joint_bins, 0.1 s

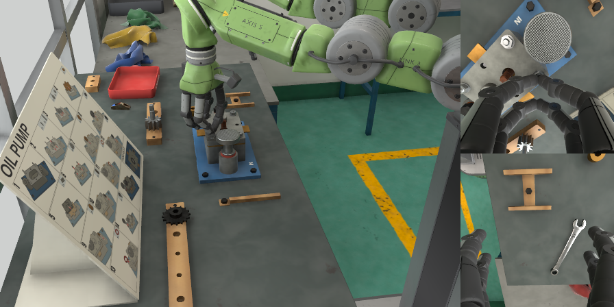R joints 33 -13 89 36 122 146 88, 444 -433 111, 0 0 -100, 100 1 0, 126, tips 18 -74 147, 18 74 146, -18 74 147, -18 -75 147. L joints -31 18 65 21 48 -131 -54, 534 -76 95, -1 0 -100, 68 74 0, 0, tips 18 7 144, 18 -6 145, -18 -5 145, -18 5 145. Torso joints 828. Base. Camera 584 834 606, -10 -84 -54, -99 12 -2

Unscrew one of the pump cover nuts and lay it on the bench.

128 128 128 128 128 128 128 255 128 128 128 128 128 128 128 128 128 128 128 128 128 128 129 128 128 127 128 0 128 128 128 128 128 128 128 128 128 128 128 128 128 128 128 128
